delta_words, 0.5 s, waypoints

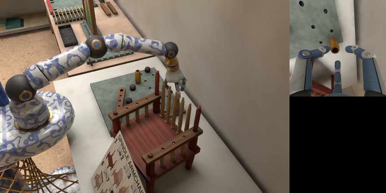R 157 919 1019, 20 98 -3, 91 -19 -38, 48, tips 0 -32 146, 27 16 146, -28 16 146. Base. Camera 1064, 0 68 73, 100 1 0

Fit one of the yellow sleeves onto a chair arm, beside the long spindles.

R left 1 down 20 near 4 tipaway 0 close 1t500500500i500500500m501500500 B500500500
